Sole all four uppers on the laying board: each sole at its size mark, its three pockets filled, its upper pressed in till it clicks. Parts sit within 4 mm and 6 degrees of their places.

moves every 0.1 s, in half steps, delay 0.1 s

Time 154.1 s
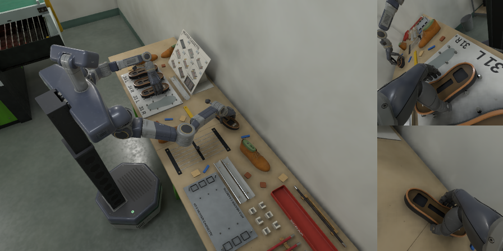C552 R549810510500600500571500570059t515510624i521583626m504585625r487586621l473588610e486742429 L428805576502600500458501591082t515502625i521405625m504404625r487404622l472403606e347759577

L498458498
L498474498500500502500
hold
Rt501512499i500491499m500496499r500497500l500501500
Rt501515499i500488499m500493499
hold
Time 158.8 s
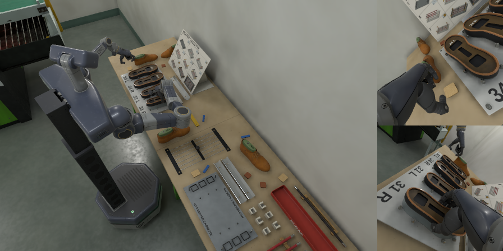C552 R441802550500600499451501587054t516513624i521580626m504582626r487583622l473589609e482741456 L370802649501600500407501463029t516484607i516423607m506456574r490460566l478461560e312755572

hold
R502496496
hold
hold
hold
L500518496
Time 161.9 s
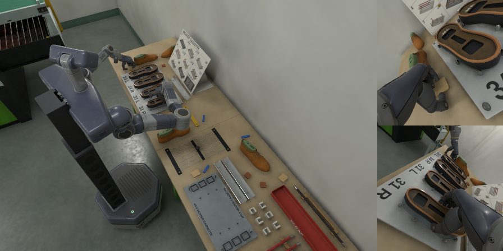C552 R442805550502600502451499587054t515512625i521580626m504582625r487582621l473589609e482744455 L371817649503600501407503463019t516478606i517431608m506456568r490459561l479460555e316763570

hold
R500502498t500508500i500496500m500498500r500499500
R500500496t501500500i500500501m500499500r500501500l500501500
Rt500499500i500502500m500502500r500502500
Rt500498500i500502500m500503500r500503500l500503499
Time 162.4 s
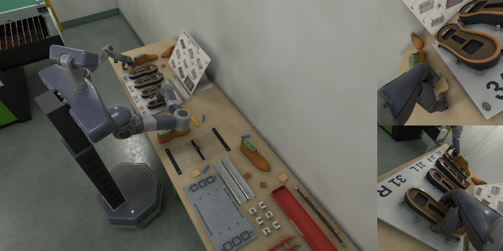C552 R442808550502600502451499587056t516511625i521581626m504583626r487583621l473589609e482745455 L371817649503600501407503463019t517478606i517431608m506456568r490459561l479460555e316763570

Rt500497500i500503500m500504500r500504500l500504499
Rt500493500i500509500m500507500r500507500l500507497
Rt500488500i500513500m500510500r500511500l500509496
Rt499491500l499507497
Ri500504499l499503499
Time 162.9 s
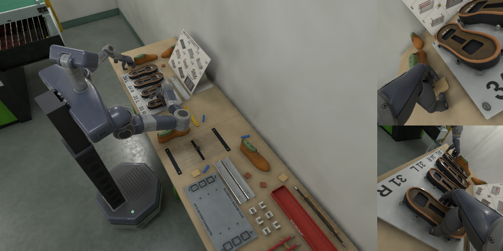C552 R442808550502600502451499587079t516500625i521594626m504593626r487594621l473597606e482745455 L371817649502600501407503463019t517478606i517431608m506456568r490459561l479460555e316763570

Rl500498501
Rl500498501
hold
hold
R500480498e502484504
R500460498e504474506
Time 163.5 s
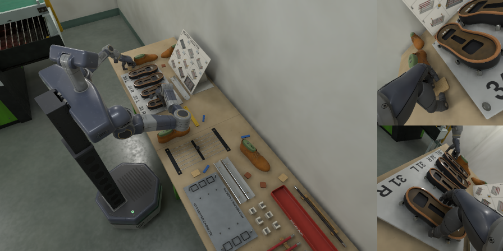C552 R442807550502600502451499587083t515498625i522595625m504595625r487596621l472597606e482745455 L371817649502600501407503463019t517478606i517431608m506456568r490459561l479460555e316763570

R500454498498500502500e504476504
R500460498496500504500e502484504
R500474498498500504500
hold
hold
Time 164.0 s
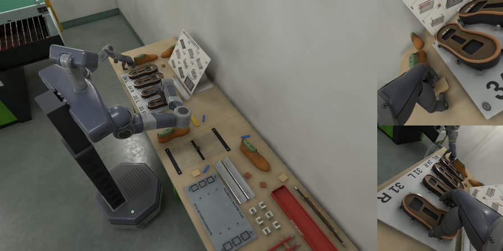C552 R442798550500600501451499587083t515498625i522595625m504595625r487596621l472597606e483740455 L371817649502600501407503463019t517478606i517431608m506456568r490459561l479460555e316762570

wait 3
Rt500499499i498502500m500494499r500498501
Rt500496499i497505500m500476492r500481498l501492503
Rt500493499i495508499m501456472r501459484l503466502
Rt501492499i496507499m502458458r502451460l507445481
Rt501494499m501477461r502467451l506454455
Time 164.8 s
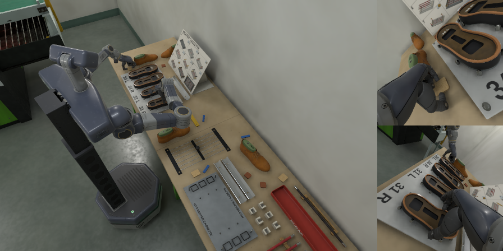C552 R442798550500600501451499587073t515492624i518603625m505558606r488563611l475572610e483740455 L371817649502600501407503463019t517478606i517431608m506456568r490459561l479460555e316762570

Ri498502499m501493478r502487464l503480457
Rt500499500m501499492r501498484l500500477
Rm500499497l500503492
Rl500500496
Rm500500499
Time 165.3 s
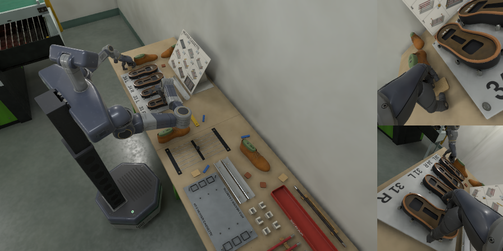C552 R442798550500600501451499587072t515488623i515606623m506543575r490540567l479540562e483740455 L371817649502600501407503463019t517478606i517431608m506456568r490459561l479460555e316762570

R502496494500502500500t500505501i500489502l500500498 L500496496
R508486478500508500500t500511501i500482497l500500499 L500484496
R518478458500516500500t500513501i500484496 L502466496
R530480428500526500500t500511498i500487486e520474428 L504446494e488476508
R538490406500534500500t500511492i501488486e520472402 L516434490500498500500t499499500
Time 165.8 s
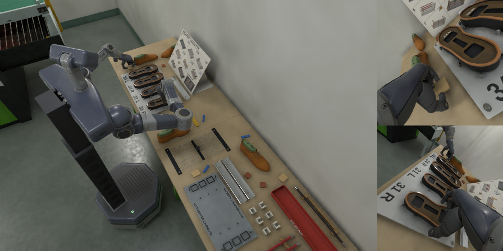C552 R445795544500600501459499591050t515500624i515587621m506544574r490540566l478539560e484738450 L371813649503600501407503463020t517478606i517431608m506456568r490459561l479460555e315762570

R542498396500538500500t500513484i501489489e512480392 L552436480500496502500
R542508398500538500500t500510485i501490496e502490392 L588448468498494504500
R540526408500536500500t501511490i501494499e492506402 L608464462498492504500t499498499
R532542426498530502500t501511496i501495500e486524424 L612478460500492502500i501503499
R516548456498516502500t501510499i500496500e488530458 L612492458500492502500
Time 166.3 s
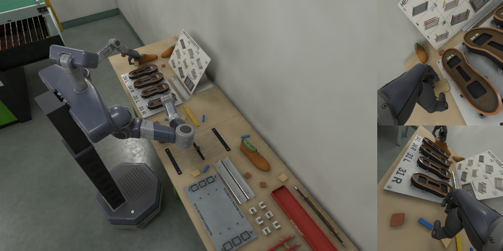C552 R456798518500600501492499600023t516519607i517570608m506544574r490540566l478539560e486734421 L391800642500600500409500459019t516478607i517431608m506456568r490459561l479460555e316756574

R504544484t500502499i500497500e494526490 L602504462498492502500
R500526496500502498500t500499500e498514502 L570522476
Rt500501500e500504504 L534532488500498500500
Rt500503500 L510522494
R496498498t500501499i500498499r500500499
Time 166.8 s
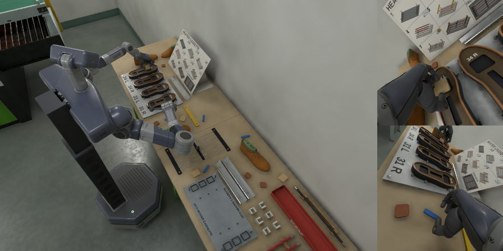C552 R457806514500600501497499600015t517525607i517567608m506544574r490540566l478539560e485739415 L410804635498600499411498455019t516478607i518431608m506456568r490459561l479460555e326756577

Rt501503499i501495499m500500498r500501498l501500498
Rt500501500i500499500m500500499r500500499l501500500
Rt501505499i501497499m500500498r500500499l500500498
Rt500500501i499503501m500500501r500500501l500500501
R500516498 L500502498498496502500
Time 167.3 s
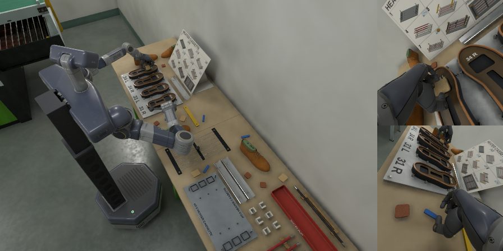C552 R457806514500600501497499600010t517529605i518564607m506544572r490540565l479539558e485740415 L410804635499600499411498455019t516478607i518431608m506456568r490459561l479460555e326757577

R500540498504500500500t500498501m500500502 L500506498498494506500
R498552498 L502508500498492506500
R498550498 L504508500496492506500
R498536498 L502506498496494506500
hold
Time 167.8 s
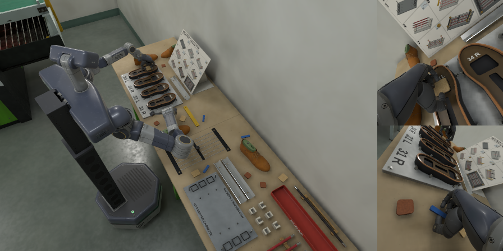C552 R457817515500600502497498600013t517527607i517567608m506543574r490540566l479539560e483747415 L411806636494600496414493449019t516478607i518431608m506456568r490459561l479460555e329756578

hold
R500504498500500500500t500501500i500499500
Rt500505500i500495500
Lt501498499
Ri500495501
Ri500496501
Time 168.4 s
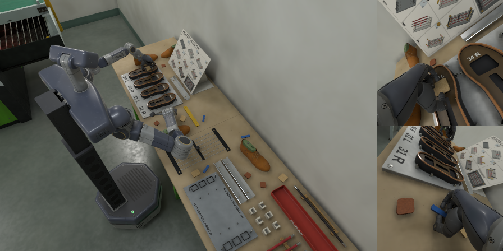C552 R457817515500600503497497600008t517531606i518563607m506543574r490540566l479539560e482748415 L410807635493600496414492449019t516478607i518431608m506456568r490459561l479460555e330755578

Ri500496501
Rt500502500i500495500
Ri500500501
Rt500501499i500499499m500500499r500500499l500500499
Rm500500497r500500497l500500498
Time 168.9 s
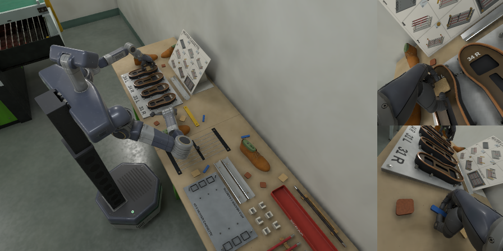C552 R457817515500600503497497600003t517533606i518559608m506543574r490540566l479539560e482748415 L410807636493600496414492449019t517478607i518431608m506456568r490459561l479460555e330755578

Rt501501500i501497500l501500497
Ri500497500m500500497r500500497
R498502496m500500497l500501498
hold
Rm500500498r500501498l500501499
